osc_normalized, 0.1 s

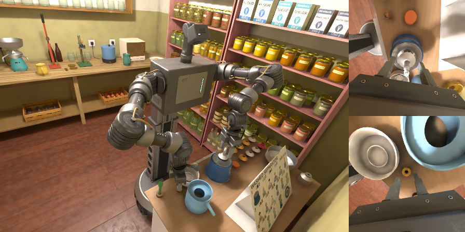R 425 -268 914, 4 9 -99, 90 -43 0, 35. L 455 12 1032, 0 0 -100, 95 -30 0, 60. Base. Camera 817 -680 1685, -64 54 -55, 59 80 11

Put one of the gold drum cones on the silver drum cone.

[0.000, 0.000, 0.000, 0.000, 0.000, 0.000, 0.36, 0.013, 0.117, -0.006, -0.006, -0.003, -0.028, -0.09, 0.000, 0.000, 0.000]
